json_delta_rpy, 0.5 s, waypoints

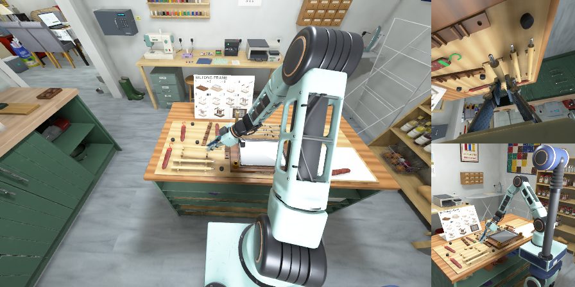R 490 184 106, 10 66 -74, -99 9 -5, 14. Base. Camera -3 137 716, 65 2 -76, 3 -100 0

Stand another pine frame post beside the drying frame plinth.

{"arm": {"position": {"x": 0.7, "y": -163.9, "z": 111.3}, "rotation": {"roll": -23.1, "pitch": -3.1, "yaw": -12.5}, "grip": 0.00}, "base": {"forward": 0.0, "left": -0.2, "turn_left": 0.0}}
